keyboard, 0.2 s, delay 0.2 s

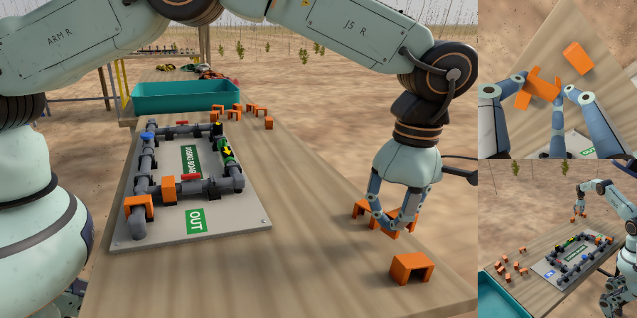R 260 306 388, 0 100 0, -90 0 -44, 30, tips 0 -56 146, 4 4 147, -5 4 147. Base. Camera 1197, 0 43 90, 100 1 0

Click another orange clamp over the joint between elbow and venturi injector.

> a22 r17 w24 q15 z17
